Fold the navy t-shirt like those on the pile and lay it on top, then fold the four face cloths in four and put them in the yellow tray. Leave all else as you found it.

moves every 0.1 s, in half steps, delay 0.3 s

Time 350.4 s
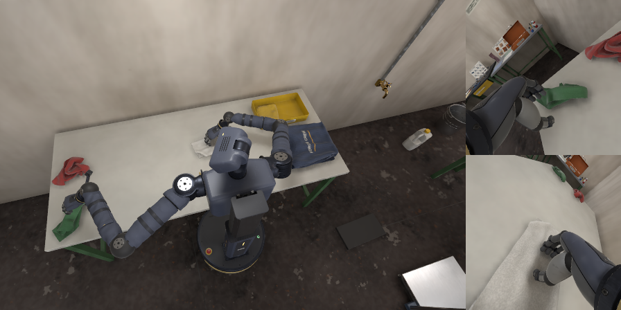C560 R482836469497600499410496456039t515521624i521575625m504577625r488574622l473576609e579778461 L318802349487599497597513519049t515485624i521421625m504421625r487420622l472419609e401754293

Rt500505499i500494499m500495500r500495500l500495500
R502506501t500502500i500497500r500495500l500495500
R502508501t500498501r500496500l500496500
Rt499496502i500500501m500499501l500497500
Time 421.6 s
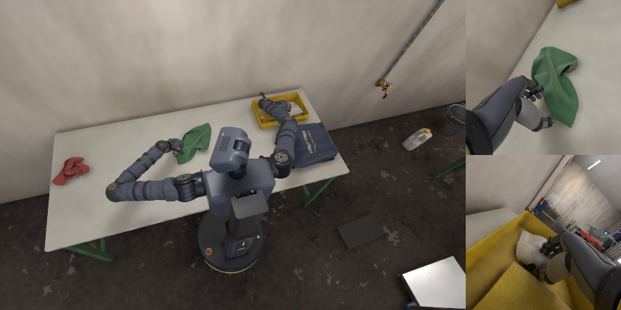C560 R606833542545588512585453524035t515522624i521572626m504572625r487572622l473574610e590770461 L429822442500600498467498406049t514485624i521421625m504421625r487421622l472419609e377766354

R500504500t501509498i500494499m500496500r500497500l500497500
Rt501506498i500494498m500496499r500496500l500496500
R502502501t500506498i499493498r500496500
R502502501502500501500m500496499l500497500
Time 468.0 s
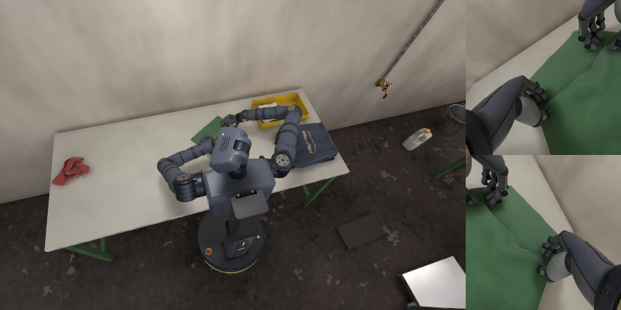C560 R504837499496600502411496545019t516535622i521568624m504570624r487569622l472571609e591749463 L474836464497600504560505420020t516466622i521432625m504429624r487431622l472429609e418801406

R504510501t499494502m500499501l500498500 Lm500501501r500502500l500502500
Rr500499500l500498500 Lt499506501
Rt499493501i500502500r500501500l500501500 Lt499507501i500499500r500499500l500499500
Rt499491501i500503500m500502500r500505500l500504500 Lt499509501i500497500m500499500r500495500l500495500
R504510500t499490502i500504501m500503500r500507500l500507500 Lt499509502i500496501m500498500r500493500l500493500
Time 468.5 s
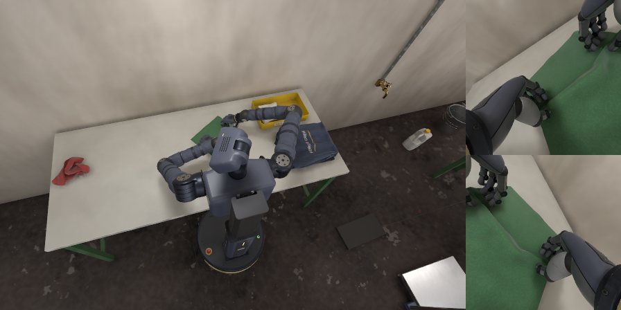C560 R504836500495600502411495546020t516533623i521567625m504568625r487564622l472567609e591749463 L474836464497600504560505420020t516467623i521433625m504431625r487436622l472434609e418801406

Rt499491502 Lt500509502m500497500r500494500l500494500
Rt500491502 L501510498t500510502i500497501
R504510501t500495501i500498500m500498500r500498500l500498500 Lt500505501i500499500m500499500r500502500l500502500
Rt500502500m500499500r500494500l500495500 Lt500499500i500502499m500501500r500506500l500506500
Rt501508499i500495499m500498500 L501510498t501493499i500505499m500503500
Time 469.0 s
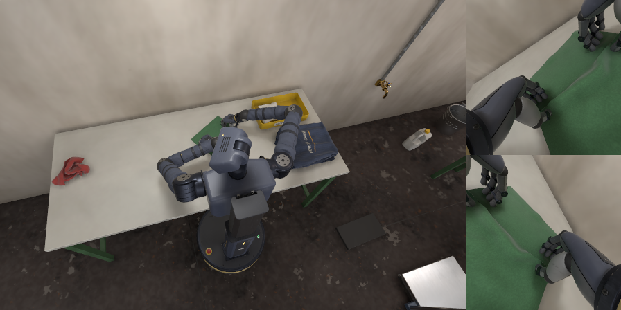C560 R504836500496600502411495545027t515529623i521570625m504571625r487571622l472572610e591749463 L474836464497600504560505420026t515471623i521430625m504430625r487430622l472428609e418801406

Rt501513497i499493498m500497499l500497500 L501508498t501487497i500508498m500504499
R504508501t501513497i499493498m500496499l500498500 Lt501487497i499508499m500504499
Rt501510497i500494499m500496499r500498500l500498500 L497508501t501490497m500504499r500501500l501501500
R502508501l500498500 Li499505499m500503500r500502500l501502500
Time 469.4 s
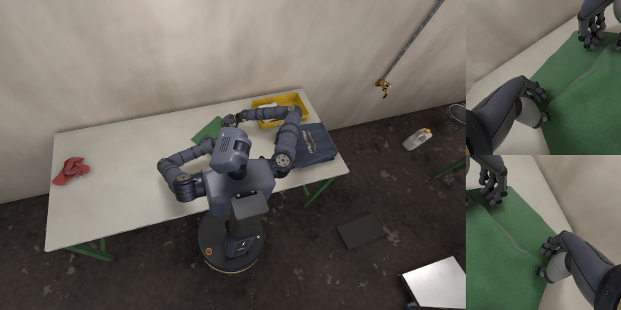C560 R504836499496600502411496546025t515529623i521568625m504570625r487566622l472569610e591749463 L474836463497600504560505420025t515471623i521431625m504430625r487434622l472432609e419801406

Ri500495499m500497500r500498500l500497500 L499508497m500503500r500503500l500503500
Rt500502499i500496499r500498500 Lt500499500
Rt500500501i500498500 L499510497t500501501i500502500l500502500
R504510501t500498501i500499500m500499500l500499500 Lt499503502i500501501m500500501r500501500
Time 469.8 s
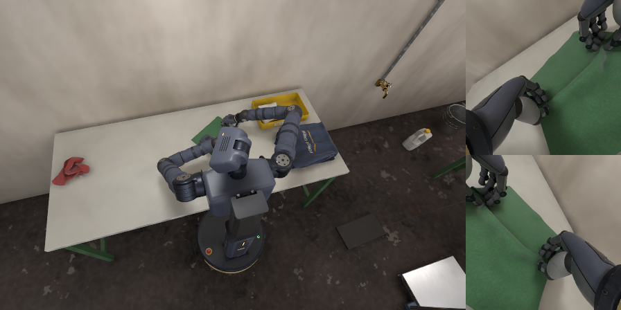C560 R504837500496600502411495545009t516541621i521563624m504566624r487564622l472567610e591749463 L474837464497600504560505420007t516459620i521437624m504435624r487436622l473434609e419801406

Rt499497502i500500501m500500501r500499500 Lt499505502i500500501
Rt499498501i500499500m500499500r500499500l500499500 L499512497t499503501i500501500r500501500l500501500
Rt500504499i499496499m500498500 Lt500496499i500504499m500503500r500502500l500502500
R504512500t500508497i499494498m500496499r500498500l500498500 L499512497t501493498i500505498m500503499
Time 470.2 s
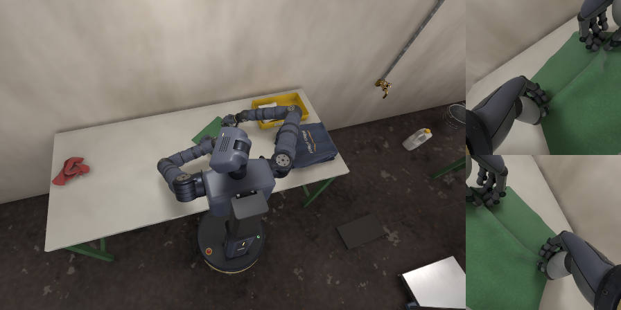C560 R504837500495600502411495545009t516540621i521562624m504565624r487562622l472564610e591749463 L474837464497600505560505420008t516460621i521438624m504436624r487438622l473436609e419801406

Lt501492498i500506499
L501510498m500503500
R506512502t501507498 Lm500502500
Lt500493498i500506499m500503500r500501500l500501500
Li499507498m500503499r500502500l500502500
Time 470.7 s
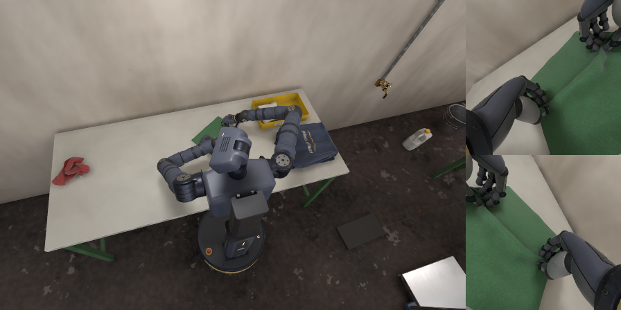C560 R504837499495600502411495545007t516541621i521562624m504563624r487560622l472562610e591749463 L474837464497600505560505420005t516458621i521439624m504438624r487440622l473438609e418801406

Ri500494499 L499512497t500492497
Lm500504499r500502500l500502500
Rt500507498m500497500 Li500507498
Rr500499500l500499500
Rt500508497i500493498
Rm500496499r500498500l501498500
Rt500509497
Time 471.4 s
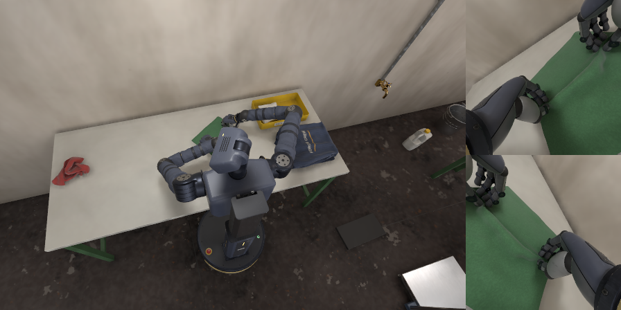C560 R504837500495600502411495545006t516541622i521561625m504563625r487559622l472561610e591749463 L474836464497600505560505420003t516458622i521440625m504439624r487443622l473441609e419801406

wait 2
R506504500 L501504498
R506498500499500497500 L501496498
R506492500499498497500i499492498 L501492498496502499500i499508498
R504486500 L501486498t501492497
R503482499m500496499r500499500 L501482498500502500500r500501500
R503482499501498498500t501509497l500499500 L500484500499502502500t501491497m500503499l500501500
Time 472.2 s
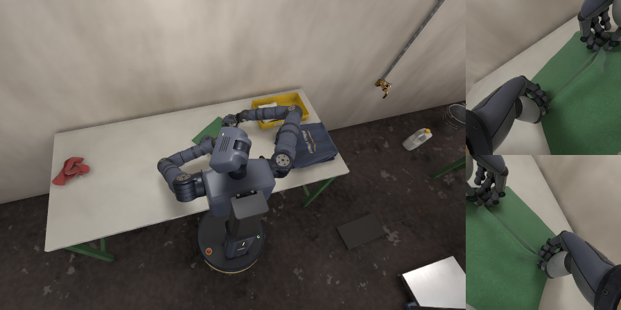C560 R504836499496600502411495545005t516542622i521561625m504562625r487558622l473560609e592749463 L474836464497600504560505420003t516458622i521440625m504440624r487443622l473441609e419801406

Ri500492498 L500492500
R500498500500500500500t501510496r500499500 L500498500
Rm501496499l500499500 Li500508497r500501500
Rt500511496i500492497r500499500 Lt501490496l500501500
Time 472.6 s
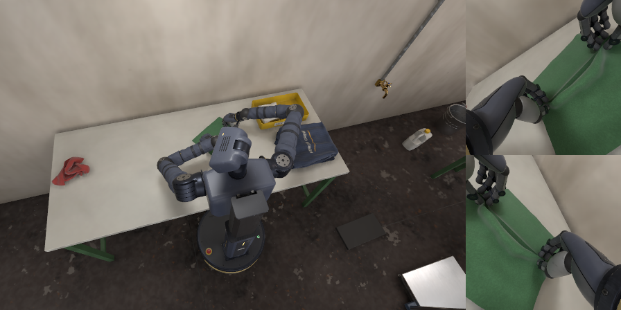C560 R505833499497600501410496544005t516541622i521560625m504561625r487557622l473559609e593747463 L474833463497600503559504419003t516458622i520440625m504440624r487444622l472441609e418800407

R500498500 L500498500
R501492498500502500500 L498492499500502500500
R501482498500504500500t500511496 L498482499501504498500
R502470494500506500500 L496470499501504498500
R501460492500506500500 L494460498500506500500
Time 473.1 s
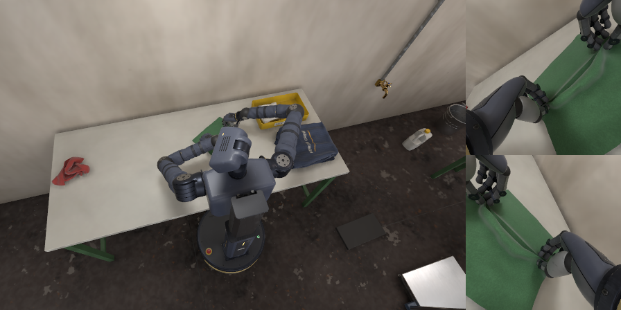C560 R505832499497600501410497544004t517541623i521560625m504561625r487556622l473558609e593746463 L474832463497600502558504419002t516458622i521440625m504440624r487445622l472443609e419800407

R500454489500508500500i499491497r500499500l500499500e514474492 L493456497500508500500
R501452485500508500500e512470492 L491452496500510500500
R500452483500510500500 L489452496500510500500e480474507
R501452479500512500500 L489452496500512500500e479472505
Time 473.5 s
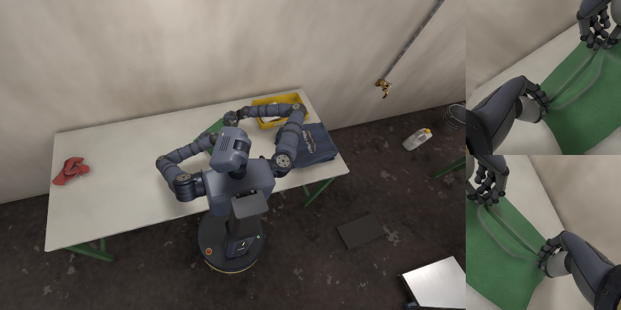C560 R505825498497600502412496548004t516541623i521560625m504561625r487556622l473558609e595743462 L473825463498600503555504416002t516458622i521440625m504440624r487445622l472443609e417797408

R501450475500512500500 L489452494498514499500e478472502
R502450473499514497500m500495498 L488450491498514499500e471462504
R501454468497516497500 L485452488498514499500e464452504
R500458466499516497500 L484458485498516499500e462450498
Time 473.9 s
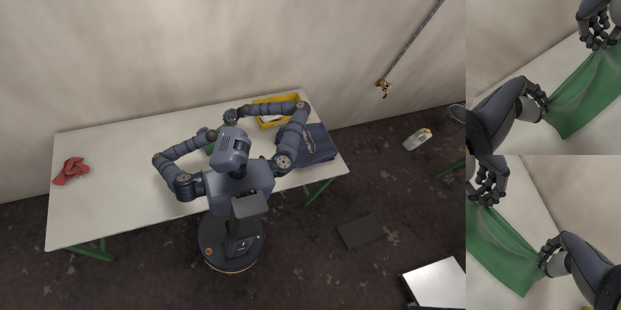C560 R505814494497600502417496555004t516541623i521560625m504561625r487555622l473557609e598737460 L471814462498600503547504412002t516458622i521440625m504440624r487445622l472443609e413792409

R500470466499514497500 L486468486498516499500e464456493
R502480467498514499500 L486478486496516499500e467468485
R501486468498514499500 L487488489496514499500e472480483
R499492470497514497500 L488494491498514499500
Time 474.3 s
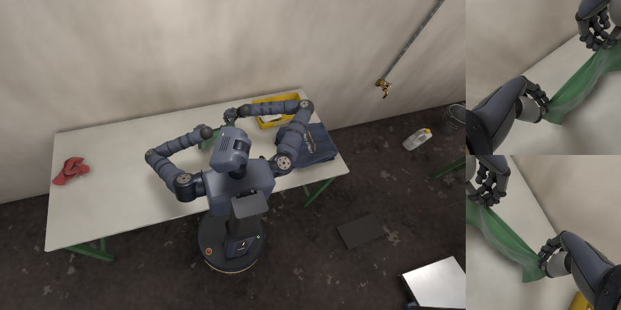C560 R506805487499600502424498565004t515541623i521560625m504561625r487555622l473557609e601732457 L468805460499600502537502407002t517458622i521440625m504441624r487445622l472443609e406783410

R498496476497512497500 L490496492498510499500
R497498484498508499500 L491498495498506499500
R499500491 L496500499498504499500
hold
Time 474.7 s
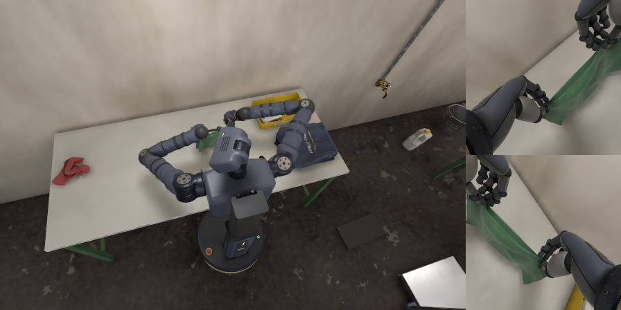C560 R506802480500600500431500572004t515541623i521560625m504561625r487555622l473557609e601730457 L465802457500600500527500404002t517458622i521441625m504441624r487445622l472443609e400778406

L500500500
hold
hold
hold
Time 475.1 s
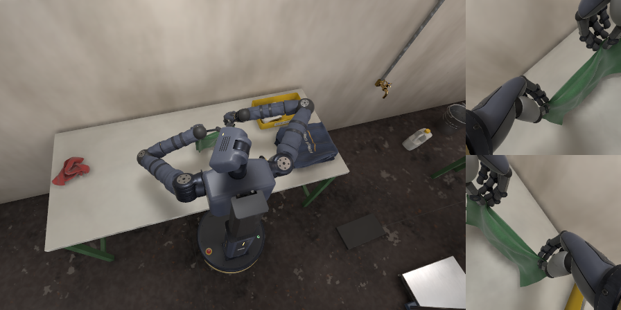C560 R506802479500600500433500574004t515541623i521560625m504561625r487555622l473557609e600730457 L465802457500600499524499403002t517458622i521441625m504441624r487445622l472443609e398777405

hold
hold
hold
hold
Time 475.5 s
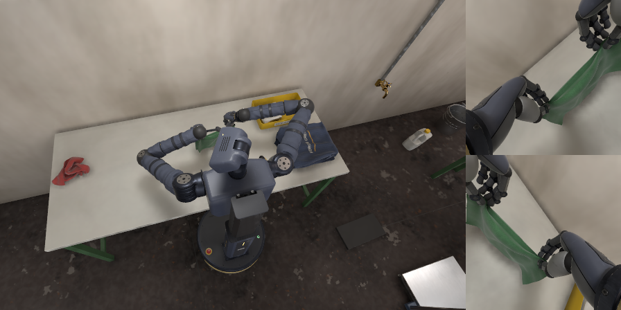C560 R506802479500600500433500574004t515541623i521560625m504561625r487555622l473557609e600730457 L465802457500600499525499403002t517458622i521441625m504441624r487445622l472443609e398777405

hold
hold
hold
hold
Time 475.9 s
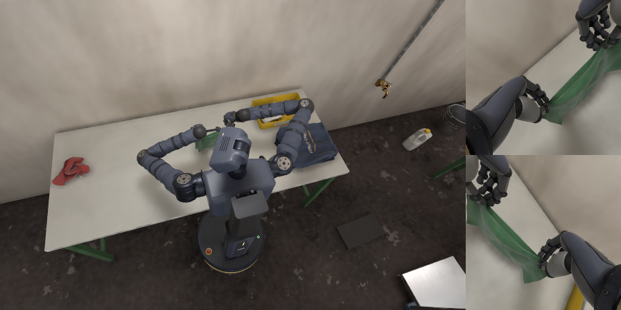C560 R506802479500600500433500574004t515541623i521560625m504561625r487555622l473557609e600730457 L465802457500600499525499403002t517458622i521441625m504441624r487445622l472443609e398777405

hold
hold
hold
hold
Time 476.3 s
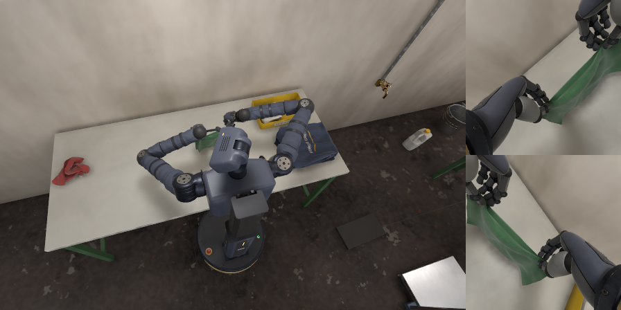C560 R506802479500600500433500574004t515541623i521560625m504561625r487555622l473557609e600730457 L465802457500600499525499403002t517458622i521441625m504441624r487445622l472443609e398777405

hold
hold
hold
hold
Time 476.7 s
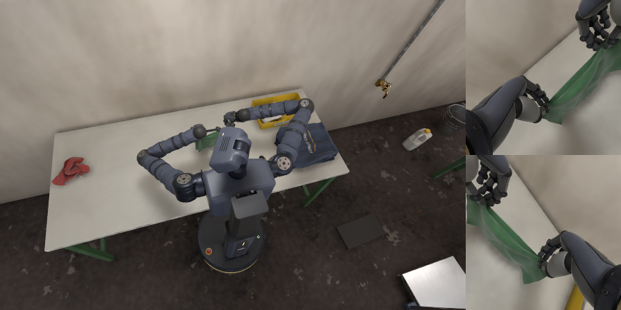C560 R506802479500600500433500574004t515541623i521560625m504561625r487555622l473557609e600730457 L465802457500600499525499403002t517458622i521441625m504441624r487445622l472443609e398777405

hold
hold
hold
hold
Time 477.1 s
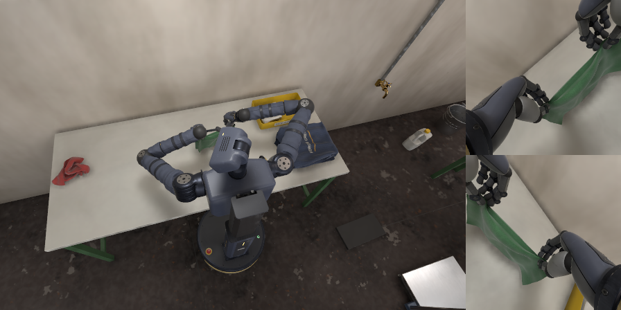C560 R506802479500600500433500574004t515541623i521560625m504561625r487555622l473557609e600730457 L465802457500600499525499403002t517458622i521441625m504441624r487445622l472443609e398777405

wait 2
R498504506 L498502506
R493508512499502497500 L493508512
R490514520 L488514521498502499500
R488518525499502497500 L486516527
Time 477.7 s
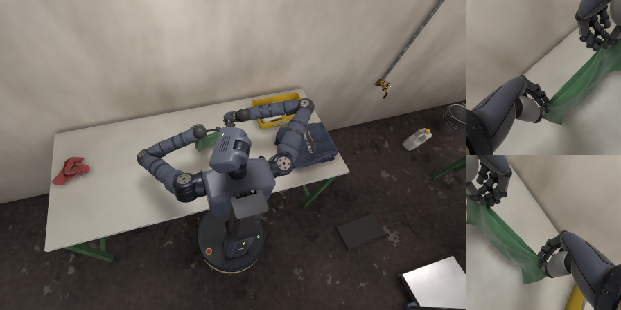C560 R506802479500600500433500574004t515541623i521560625m504561625r487555622l473557609e600730457 L465802457500600499525499403002t517458622i521441625m504441624r487445622l472443609e398777405

R485520528497502497500 L483520532498502499500
R484522530497502497500 L483524534496502499500
R484526530497502497500 L483526534496502499500
R486526531497502497500e470508512 L483526534496502499500
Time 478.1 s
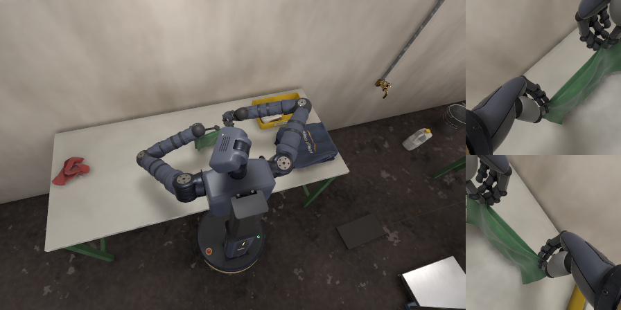C560 R504805483502600499434502575004t515541623i521560625m504561625r487555622l473557609e597731459 L462805461500600498524498403002t517458622i521441625m504441624r487445622l472443609e398778404

R486528531495502496500e470510512 L483526534494502498500
R486528531495502496500e468510511 L483528532494502498500
R484530530497502497500 L483530532494502498500
R484530530497502497500 L486530531494500498500
